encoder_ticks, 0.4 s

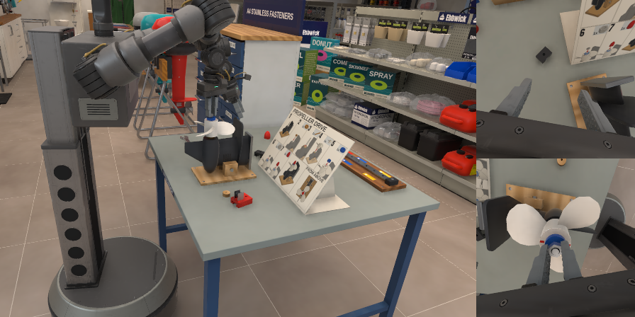R joints 122 3 -109 113 -61 23 74, 421 -24 271, 0 1 -100, -81 -59 0, 18. L joints 112 23 -117 113 -60 -12 -15, 568 149 220, 41 -9 -91, -22 -98 0, 72. Torso joints 692. Base. Camera 299 -1325 676, 16 90 -41, 99 -15 6
3436,2087,808,3337,1350,2309,2891,18,3323,2315,722,3336,1367,1909,1874,72,692,0,0,2048

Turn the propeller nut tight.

3403,2099,858,3334,1287,2295,3530,0,3325,2314,722,3336,1366,1911,1875,72,691,0,0,2048
